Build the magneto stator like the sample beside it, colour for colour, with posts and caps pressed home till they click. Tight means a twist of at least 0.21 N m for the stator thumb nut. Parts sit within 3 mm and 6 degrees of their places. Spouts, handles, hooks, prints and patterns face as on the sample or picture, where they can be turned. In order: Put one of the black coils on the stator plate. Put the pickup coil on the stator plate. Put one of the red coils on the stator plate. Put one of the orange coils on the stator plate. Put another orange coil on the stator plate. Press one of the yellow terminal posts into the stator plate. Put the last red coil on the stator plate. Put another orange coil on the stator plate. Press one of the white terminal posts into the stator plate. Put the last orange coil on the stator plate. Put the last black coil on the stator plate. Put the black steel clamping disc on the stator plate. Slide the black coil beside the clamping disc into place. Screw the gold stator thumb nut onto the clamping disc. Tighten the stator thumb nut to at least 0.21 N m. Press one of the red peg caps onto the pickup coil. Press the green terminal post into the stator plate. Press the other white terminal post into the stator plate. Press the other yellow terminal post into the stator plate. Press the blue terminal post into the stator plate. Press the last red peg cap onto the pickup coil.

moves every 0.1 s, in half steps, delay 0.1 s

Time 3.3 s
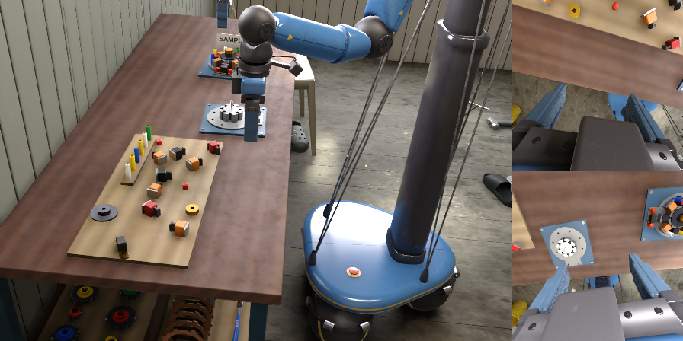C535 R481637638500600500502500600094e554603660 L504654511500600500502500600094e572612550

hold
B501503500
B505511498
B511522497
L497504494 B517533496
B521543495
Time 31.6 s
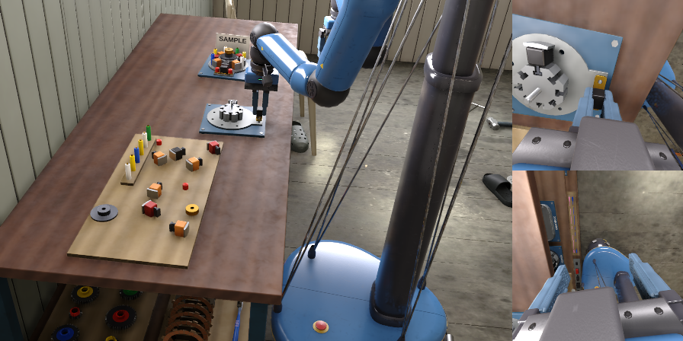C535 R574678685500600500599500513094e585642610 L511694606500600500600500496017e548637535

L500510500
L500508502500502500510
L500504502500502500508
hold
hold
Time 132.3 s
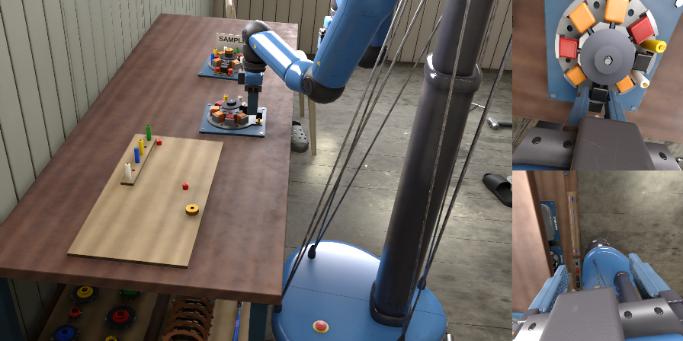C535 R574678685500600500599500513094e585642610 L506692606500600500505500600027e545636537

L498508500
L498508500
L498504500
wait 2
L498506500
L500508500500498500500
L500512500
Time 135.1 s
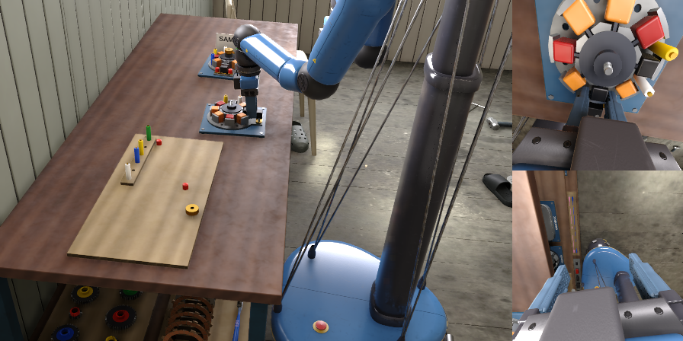C535 R574678685500600500599500513094e585642610 L506695606511599500504500600027e542634539

hold
hold
L500500500500500500510
L500500500500500500508
hold
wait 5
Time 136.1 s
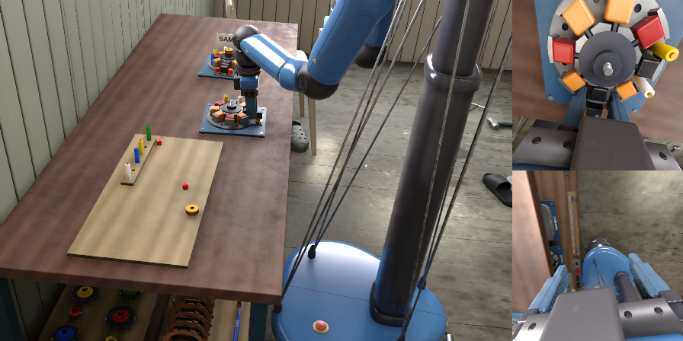C535 R574678685500600500599500513094e585642610 L506695606511599500504500600035e542634539

L500488498
L500470498
L500460500499500506500
L502458500500500518500
L502466500501500520500
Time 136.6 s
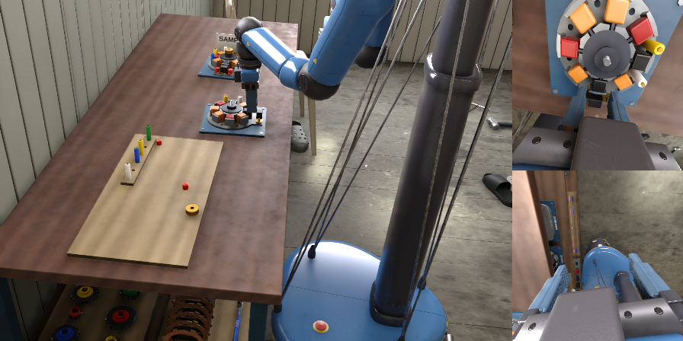C535 R574678685500600500599500513094e585642610 L506687606505600500504500600035e544635538

hold
hold
L498502500500500500500
L498500500
L500492498
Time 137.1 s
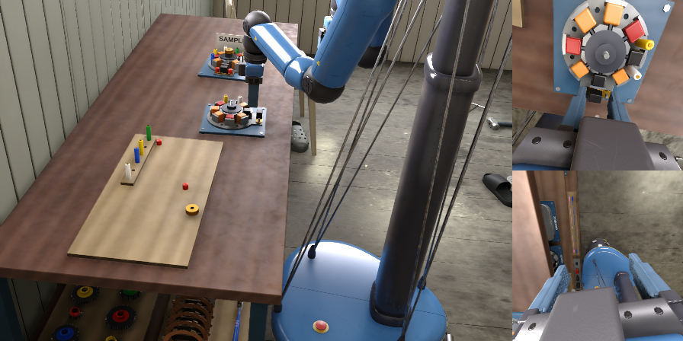C535 R574678685500600500599500513094e585642610 L506686606500600500504500600035e545635537

L501482496
L495476478500494500509
L485476449500486500500
L477482416500478500500
L470492393500472500500
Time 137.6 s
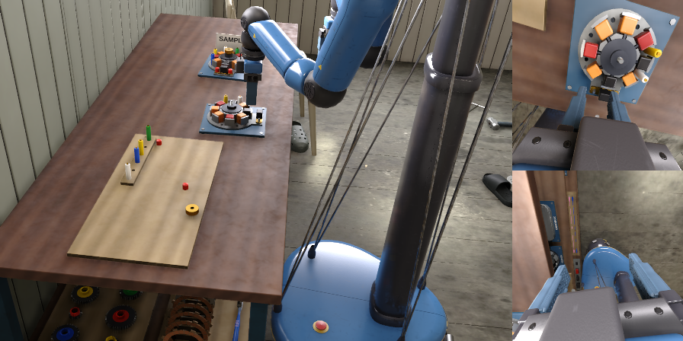C535 R574678685500600500599500513094e585642610 L503680595500600500494500600043e547638530

L468500379500468500500
L468504377498466500500
L466506379498468500500
L466508377498468500500
L466510377498466500500
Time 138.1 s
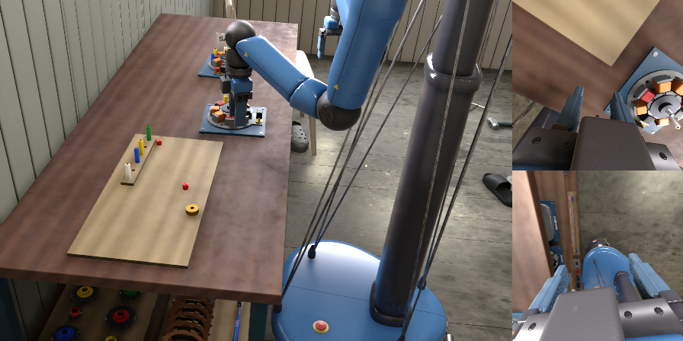C535 R574678685500600500599500513094e585642610 L493681562500600500464500593044e554642513

L466510377498466500500
L466512377498468500500
L466514377498468500500
L466514377498468500500
L466516377498468500500
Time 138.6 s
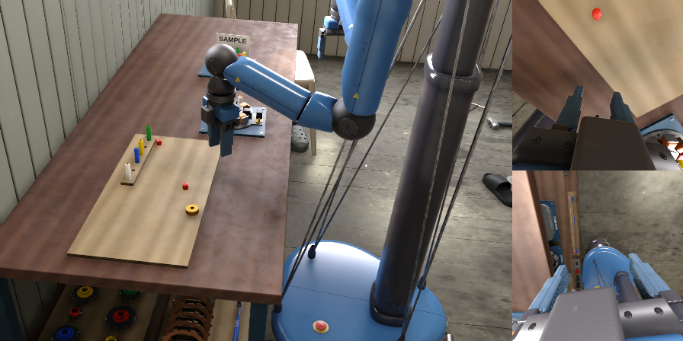C535 R574678685500600500599500513094e585642610 L484684529501600500437500578044e559642507

L466518377498468502500
L464518378498468502500
L467518385498470500500
L471516401498474500500
L478514424498480500500
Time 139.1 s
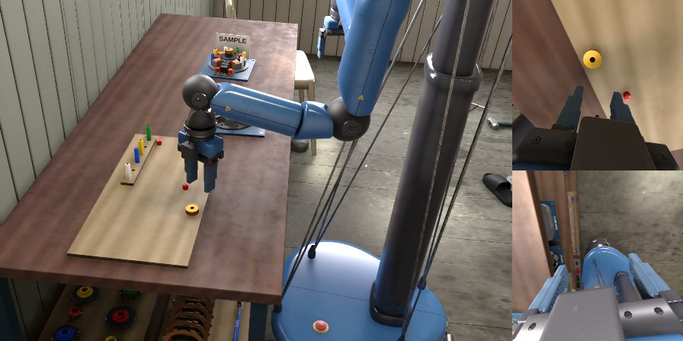C535 R574678685500600500599500513094e585642610 L476689498500600500418500557044e554642506

L486510451498486500500
L490504473498492500500
hold
hold
L500500500
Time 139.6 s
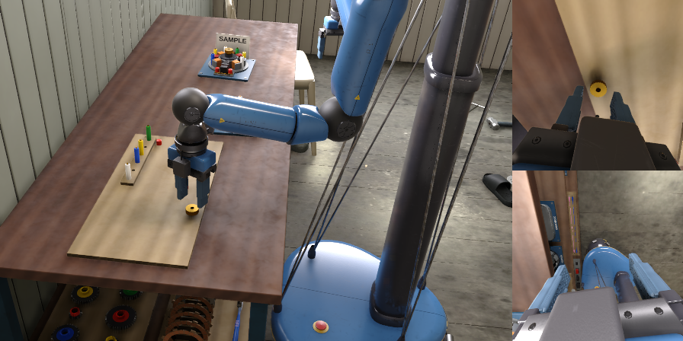C535 R574678685500600500599500513094e585642610 L473690491500600500414501551044e551642505

hold
L500506500
L500514500
L498524500
L498534500
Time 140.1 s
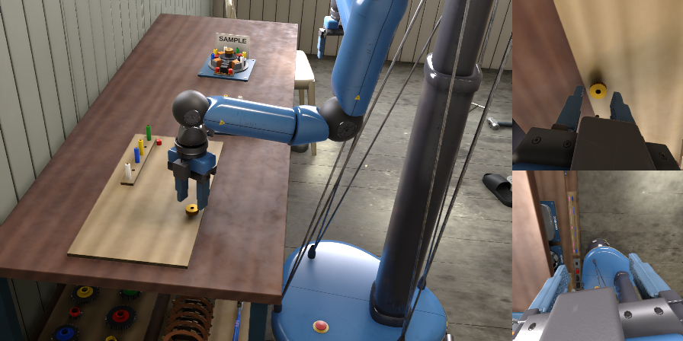C535 R574678685500600500599500513094e585642610 L473694490500600499414501551044e552642505

L498534500
L500524500
L500512500
hold
hold
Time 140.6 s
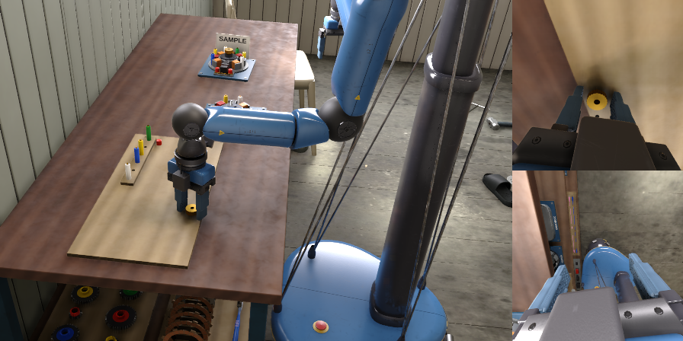C535 R574678685500600500599500513094e585642610 L473699491500600499414501551044e552642505

L500500500500500500460
L500500500500500500460
L500500500500500500460
hold
L500498500500500500461
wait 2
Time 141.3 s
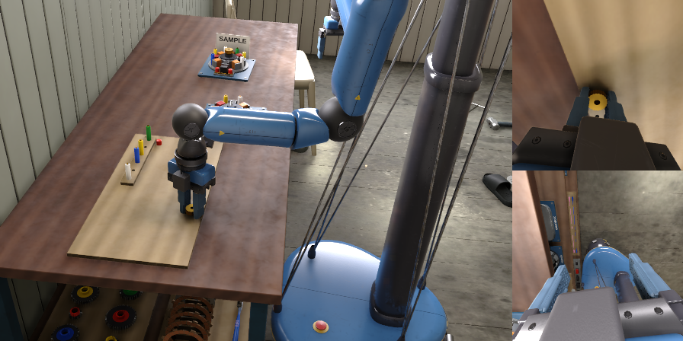C535 R574678685500600500599500513094e585642610 L473699491500600499414501551027e552642505

hold
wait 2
L500486500
L501472504
L505462524500494500500
L508458549500488500500
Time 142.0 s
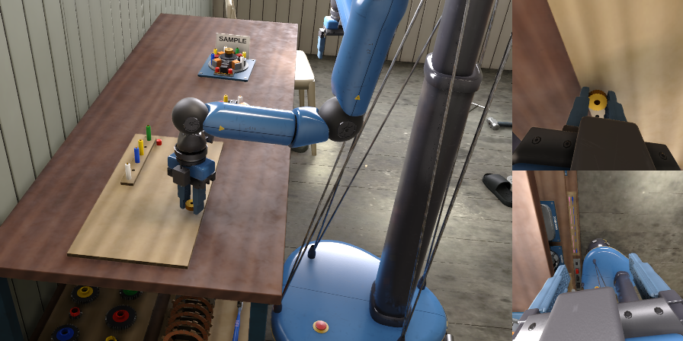C535 R574678685500600500599500513094e585642610 L473694493500600499413501549027e552642505

L511462583500480500500
L517472611502474500500
L518478623502472500500
L518478625502470500500
L516480625502470500500
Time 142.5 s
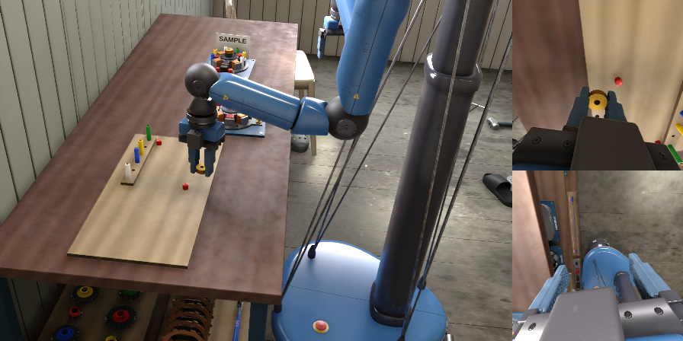C535 R574678685500600500599500513094e585642610 L478686521500600499404500528027e555642508

L517482627502470500500
L517484627502470500500
L519484627502470500500
L519486629502470500500
L517488629502470500500
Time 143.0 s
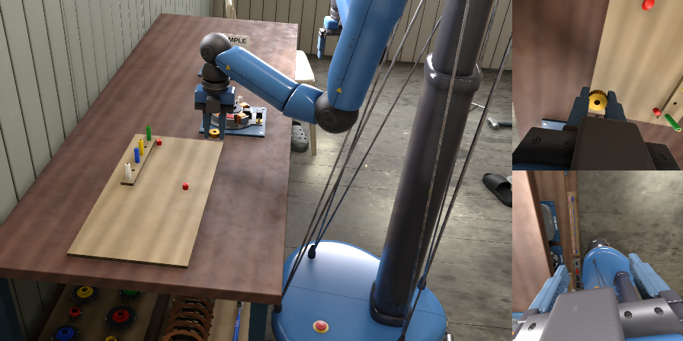C535 R574678685500600500599500513094e585642610 L483682556500600499400500500027e549641515

L517490627502470500500
L517492629502470500500
L517494629502470500500
L517496627502470500500
L517500613502474500500
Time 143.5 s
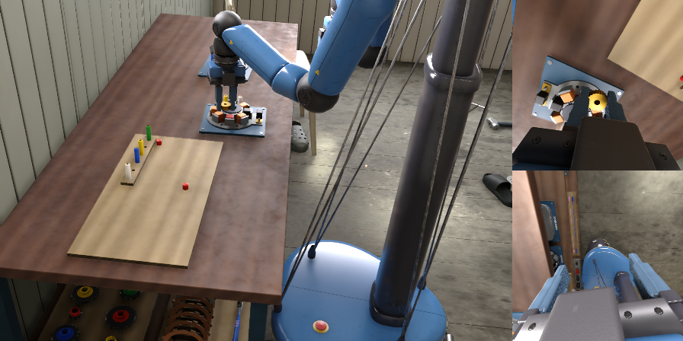C535 R574678685500600500599500513094e585642610 L488680591500600499404500472027e540636532

L514504593502478500500
L509504565502484500500
L503502540502490500500
L500502518
L501500504
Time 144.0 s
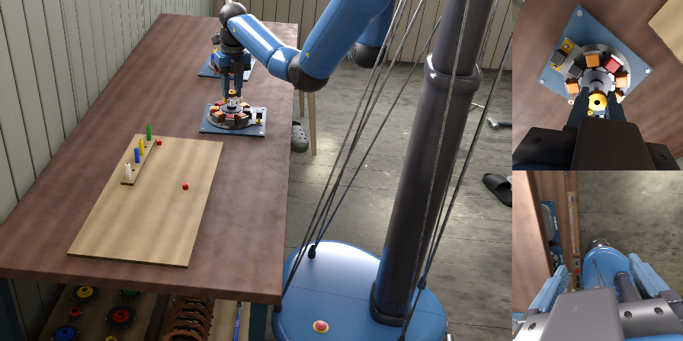C535 R574678685500600500599500513094e585642610 L490681607501600500409501459027e537631542

hold
hold
L500510500
L500518500
L500520500
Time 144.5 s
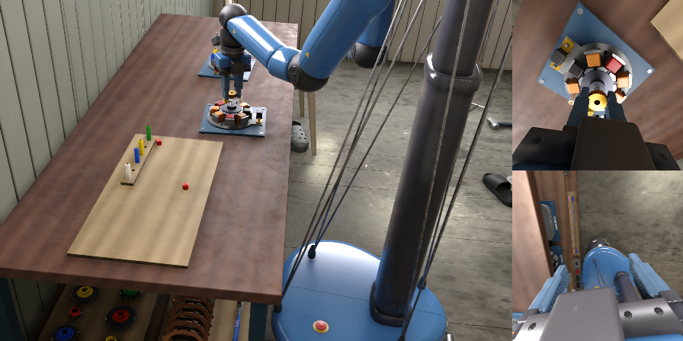C535 R574678685500600500599500513094e585642610 L490683607501600500409501460027e537631542

L500516500
L500514500
L500512500
L500506500
hold
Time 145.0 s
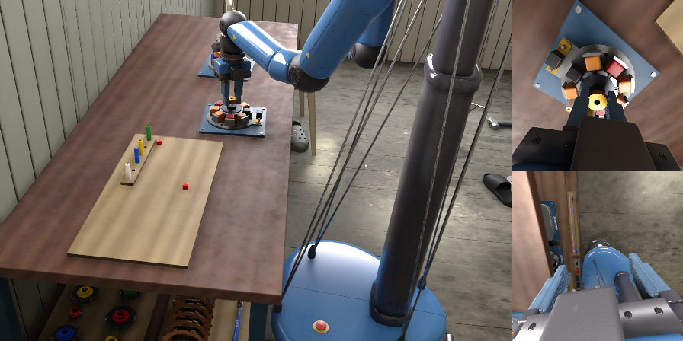C535 R574678685500600500599500513094e585642610 L490686606501600500409501460027e537631542

hold
L500502500500516500500
L500504500500536500500
L500504500500566502500
L500504500500592502500
L500504500500604500500
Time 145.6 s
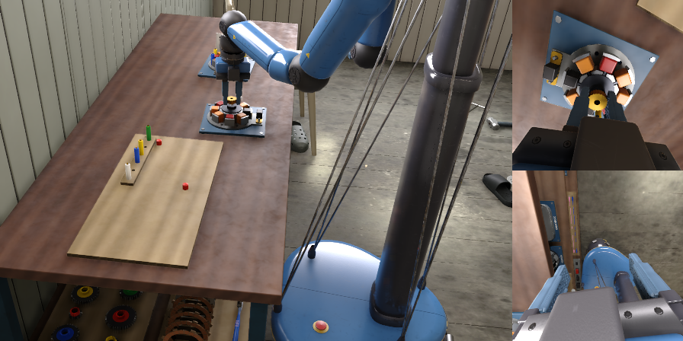C535 R574678685500600500599500513094e585642610 L490686606500600500400500505027e537631542

L500504500500606500500
L500504500500606502500
L500504500500606500500
L500504500500608500500
L500502500500608502500
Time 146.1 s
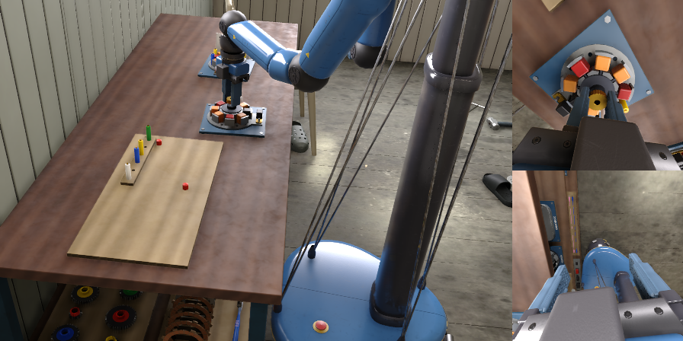C535 R574678685500600500599500513094e585642610 L490686606500600500450500587027e537631542

L500502500500606500500
L500502500500606500500
L500502500500606500500
L500502500500606500500
L500502500500606500500
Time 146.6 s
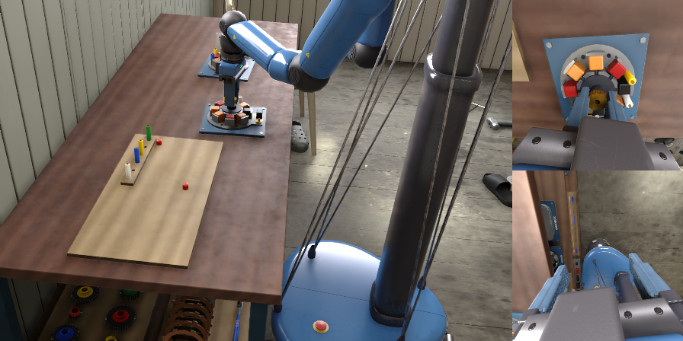C535 R574678685500600500599500513094e585642610 L490686607500600500546500589027e537631542

L500502500500608500500
L500502500500606502500
L500502500500606502500
L500502498500606500500
L500502498500606500500
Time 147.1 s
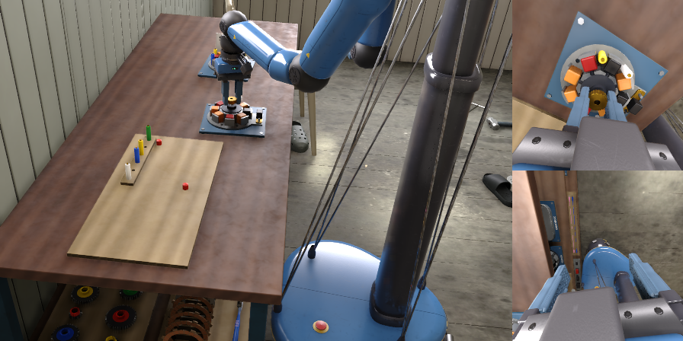C535 R574678685500600500599500513094e585642610 L490686607500600500600500509027e537631542

L500502498500606502500
L500502498500606502500
L500502498500606502500
L500502498500606502500
L500502500500606502500
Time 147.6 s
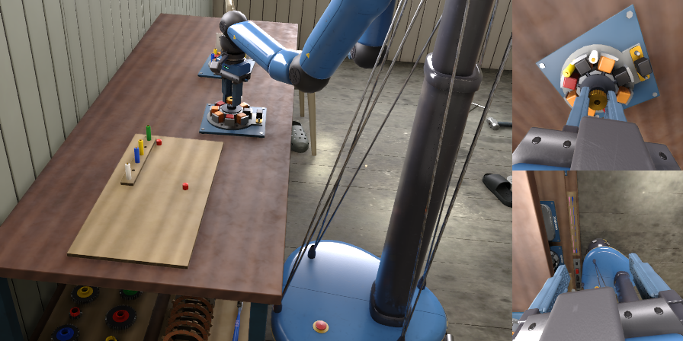C535 R574678685500600500599500513094e585642610 L490686607500600500561500421027e537631542

L498502500500606502500
L498502500500606500500
L498502500500606500500
L498502500500606502500
L498502500500600502500
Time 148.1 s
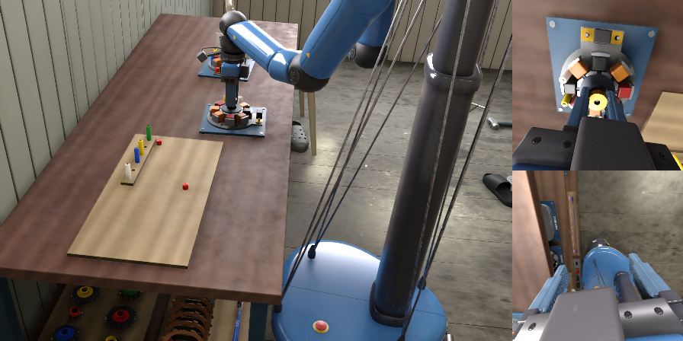C535 R574678685500600500599500513094e585642610 L490687606500600500467500406027e537631542

L498502500500576500500
L498502500500548500500
L498502500500524500500
L498502500500508500500
hold
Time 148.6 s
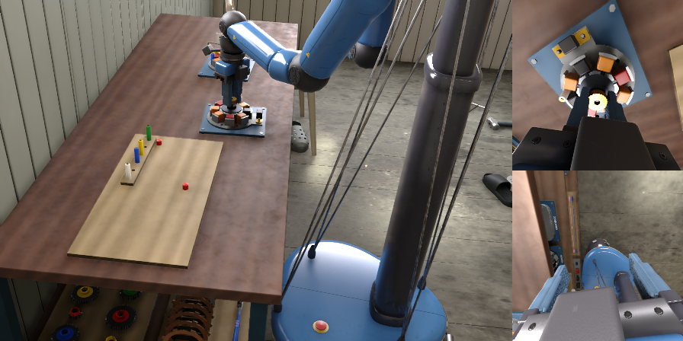C535 R574678685500600500599500513094e585642610 L490687606501600500432500427027e537631542

hold
L498502500500500500510
L498502500500500500509
hold
hold
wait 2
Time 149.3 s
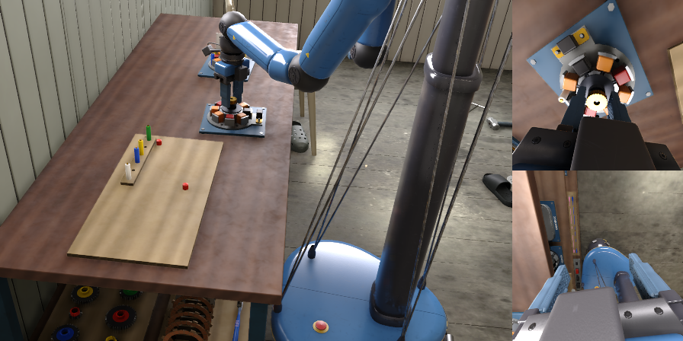C535 R574678685500600500599500513094e585642610 L490687606501600500431500427036e537631542

L502498500500490500500
L502498500500476500500
L500500500500452500500
L500500500500420500500
L500500500500400502500
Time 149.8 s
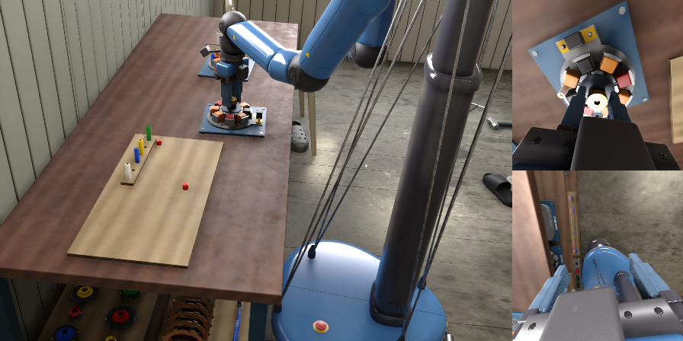C535 R574678685500600500599500513094e585642610 L490687606501600500454500411036e537631542

L500500500500396502500
L500498500500396500500
L500498500500394500500
L500500500500394500500
L500500500502394500500
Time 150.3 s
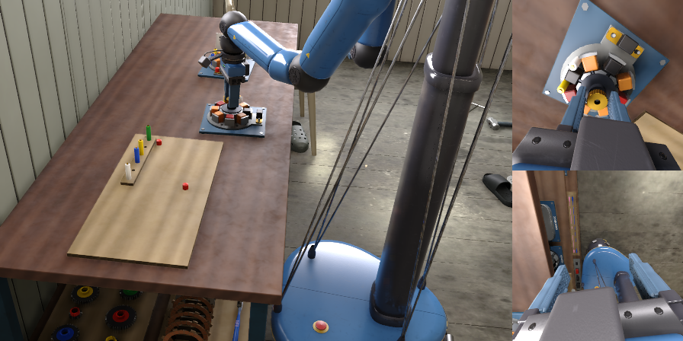C535 R574678685500600500599500513094e585642610 L490687606500600500550500413036e537631542

L500500500502394500500
L500500500500394500500
L502500500500394500500
L502500500500394500500
L500500500500396498500
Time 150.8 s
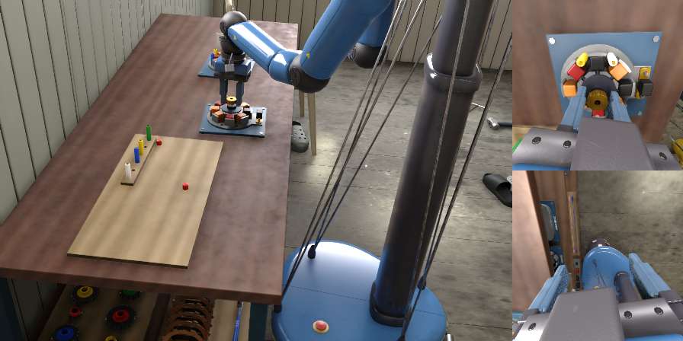C535 R574678685500600500599500513094e585642610 L490687607499600500600501496036e537632542

L500498500500396498500
L500498500500394500500
L500500500500394502500
L500500500500394500500
L500500500502394500500
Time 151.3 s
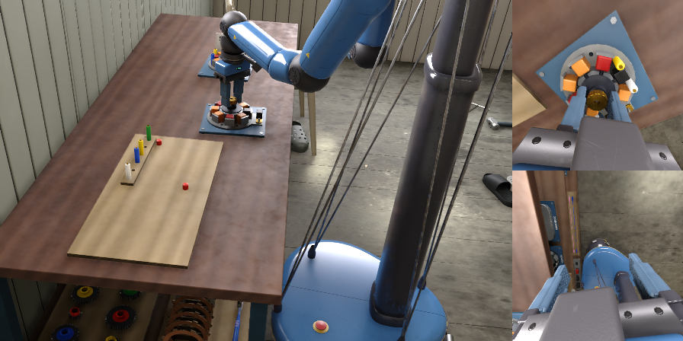C535 R574678685500600500599500513094e585642610 L490687607499600500558501582036e537631542

L500498498502396500500
L500500498500394500500
L500500500500394500500
L500500500500396500500
L500498500500394500500
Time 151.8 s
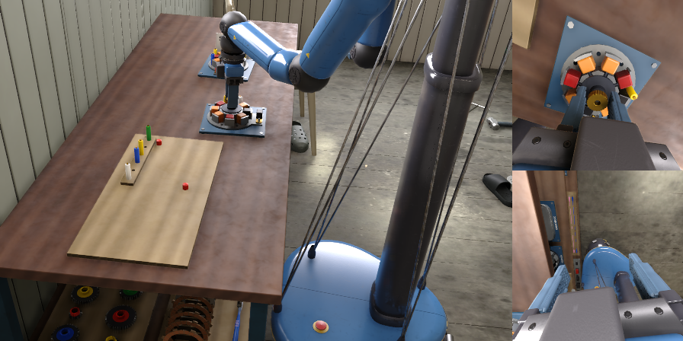C535 R574678685500600500599500513094e585642610 L490687606500600500462500593036e537631542

L500498500500394500500
L500500500500394500500
L500500500500394500500
L500500500502410500500
L500498500500438500500
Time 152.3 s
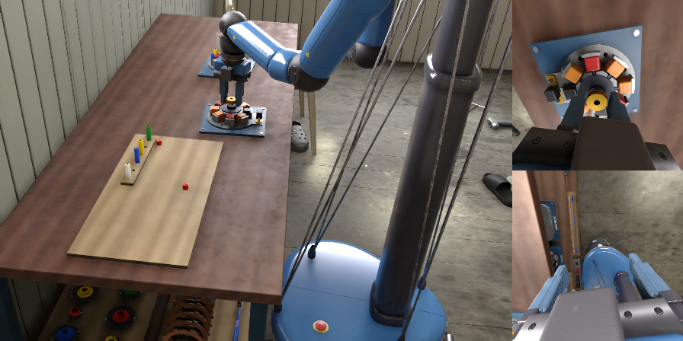C535 R574678685500600500599500513094e585642610 L490687607500600499402500519036e537631542

L502498500500466500500
hold
L500500500500498500500
hold
L500500500500500500464
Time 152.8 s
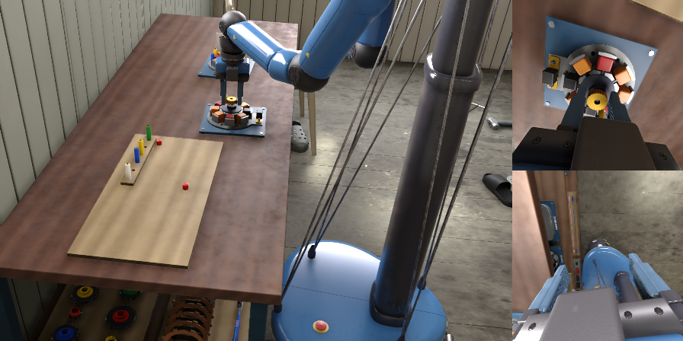C535 R574678685500600500599500513094e585642610 L490687607501600500400501497036e537631542

hold
hold
hold
hold
hold
L500500500500508500500
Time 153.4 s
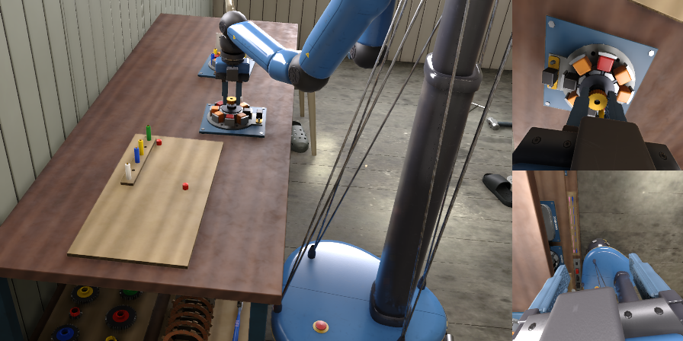C535 R574678685500600500599500513094e585642610 L490687607501600500400501497027e537631542

L500500500500524500500
L500500500500550500500
L500500500500580500500
L500500500500598500500
L500500500500604500500
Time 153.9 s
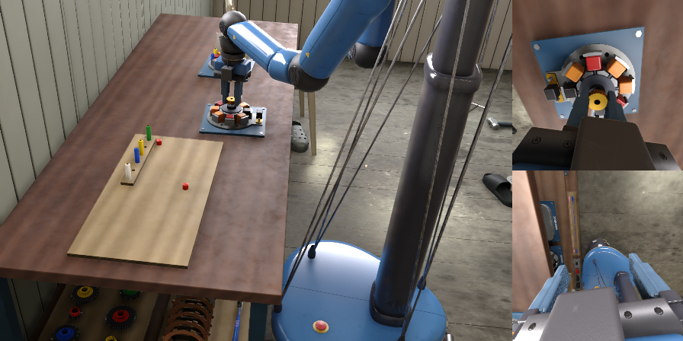C535 R574678685500600500599500513094e585642610 L490687607500600500414501551027e537631542

L500500500500606500500
L500500500500606500500
L500500500500606500500
L500500500500606500500
L500500500500604500500
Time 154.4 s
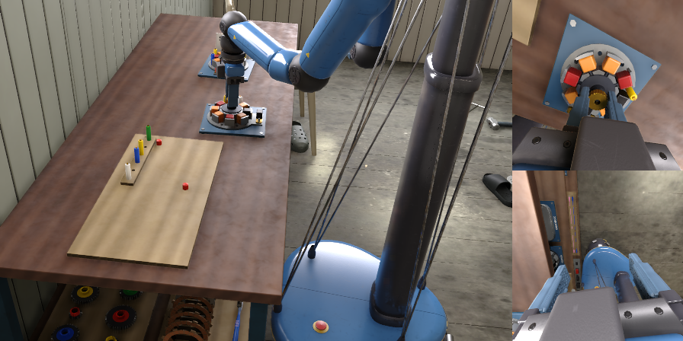C535 R574678685500600500599500513094e585642610 L490687606500600500497500600027e537631542

L498500500500604500500
L498500500500606500500
L498500500500606500500
L500500500500606500500
L500500500500606500500
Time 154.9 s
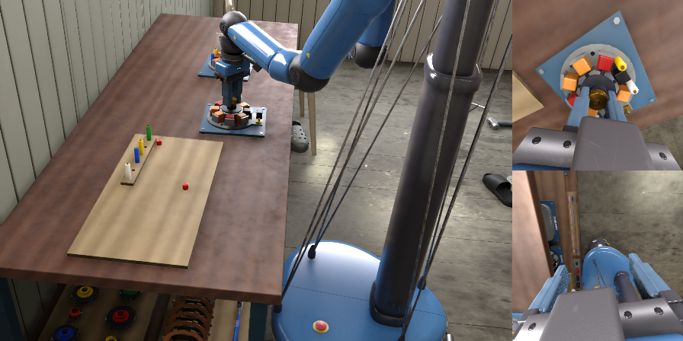C535 R574678685500600500599500513094e585642610 L490687606500600500582500557027e537631542

L500498500500606500500
L500498500500606500500
L500498500500606500500
L500498500500606500500
L500498500500606500500
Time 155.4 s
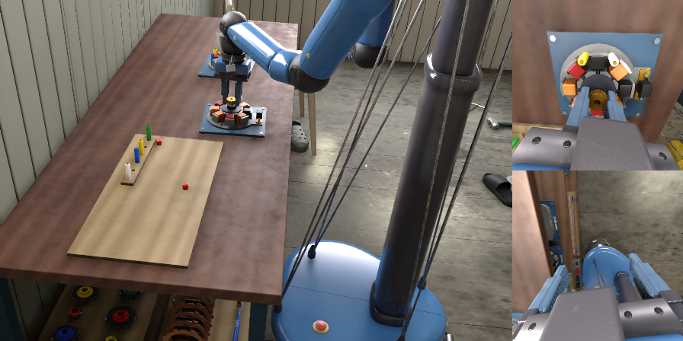C535 R574678685500600500599500513094e585642610 L490687606500600500595500470027e537632542

L500498500500606500500
L500498500500604500500
L500498500500606500500
L500498500500606500500
L500498500500606500500
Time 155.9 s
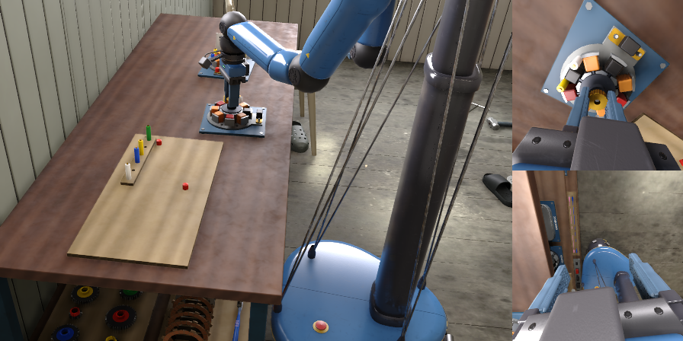C535 R574678685500600500599500513094e585642610 L490687606500600500516500401027e537631542

L500498500500606500500
L500498500500606500500
L500498500500590500500
L500498500500562500500
L500498500500534500500
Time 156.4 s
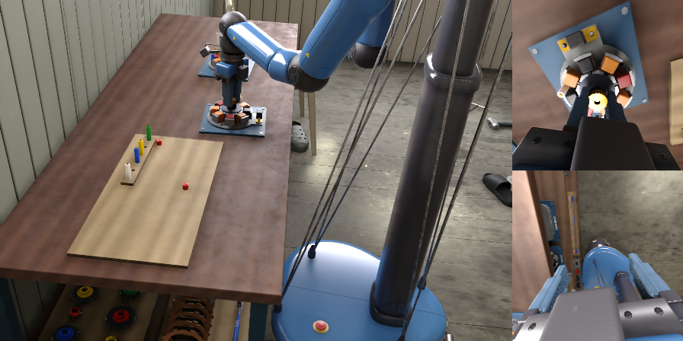C535 R574678685500600500599500513094e585642610 L490687607501600500436500423027e537631542

L500498500500514500500
hold
hold
L500498500500500500510
L500498500500500500509
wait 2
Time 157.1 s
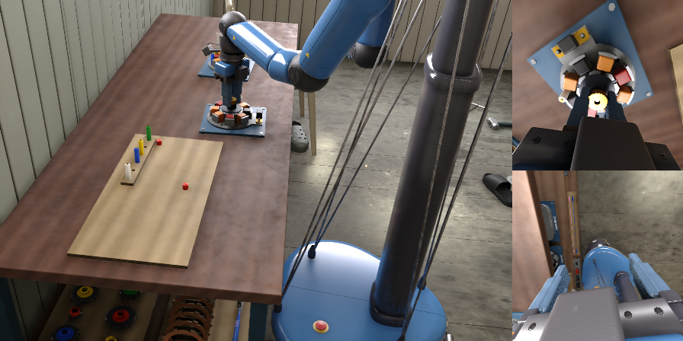C535 R574678685500600500599500513094e585642610 L490687607501600500432500427031e537631542

L502500498500496500500
L502500498500484500500
L500500500500466500500
L500500500500436500500
L500500500500408500500
